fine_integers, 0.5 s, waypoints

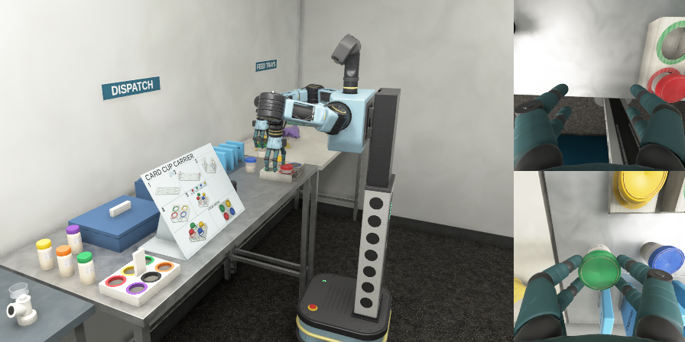R 527 -172 965, 1 0 -100, 3 100 0, 44, tips 19 -30 131, 19 31 131, -19 30 131, -19 -30 131. L 333 153 969, 0 -1 -100, -3 -100 1, 84, tips 18 50 131, 19 -50 131, -19 -50 131, -19 50 131. Base. Camera -247 1768 1530, 36 -87 -32, -92 -38 0
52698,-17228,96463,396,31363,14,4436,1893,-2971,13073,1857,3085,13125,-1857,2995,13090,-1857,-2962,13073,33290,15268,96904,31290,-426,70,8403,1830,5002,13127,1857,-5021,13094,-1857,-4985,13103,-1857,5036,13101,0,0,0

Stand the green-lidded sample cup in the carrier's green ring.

47660,-9584,101285,384,31390,-4,2988,1859,-1505,12712,1857,617,12428,-1857,705,12411,-1857,-694,12403,33386,25252,96805,31398,-428,27,8421,1825,4998,13131,1857,-5032,13045,-1857,-5018,13099,-1857,5070,13096,1,-11,1
